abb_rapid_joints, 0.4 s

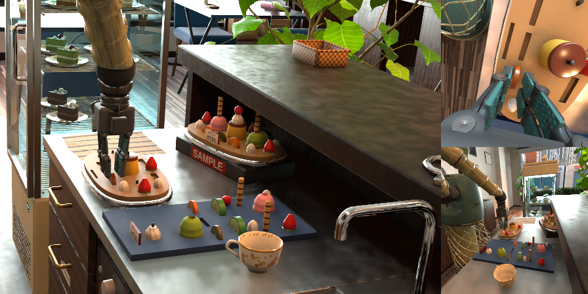R joints 129 29 40 126 -75 -50 -26, 572 -100 67, 0 0 -100, 98 21 0, 19. Torso joints 582. Base. Camera 466 -1686 657, 21 93 -31, 98 -19 8
MoveAbsJ [128.8,29.4,40.3,126.5,-74.7,-49.9,-25.5], vmax, fine, tool0;
g_MoveTo 19.3;
Set_torso [581.8];
Set_base [0.0,0.0,0.0];

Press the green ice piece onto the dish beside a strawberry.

MoveAbsJ [131.6,34.7,40.4,124.3,-71.2,-55.0,-33.3], vmax, fine, tool0;
g_MoveTo 55.3;
Set_torso [580.9];
